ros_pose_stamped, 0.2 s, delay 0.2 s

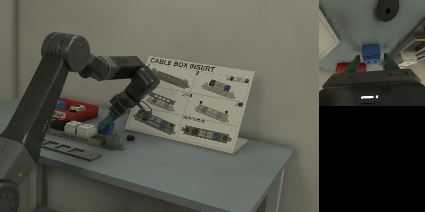R 482 428 885, -48 39 -78, -63 -78 0, 72. Base. Camera 30 -1039 1352, 40 89 -24, 92 -39 8
pose: {position: {x: 0.4816, y: 0.4285, z: 0.8855}, orientation: {x: -0.890, y: 0.315, z: 0.309, w: 0.112}}
gripper: {position: 0.0718}
base: {forward: 0.0000, left: 0.0000, turn_left: 0.000}

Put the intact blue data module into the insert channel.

pose: {position: {x: 0.4818, y: 0.4278, z: 0.8853}, orientation: {x: -0.890, y: 0.315, z: 0.310, w: 0.110}}
gripper: {position: 0.0368}
base: {forward: -0.0002, left: 0.0000, turn_left: 0.000}
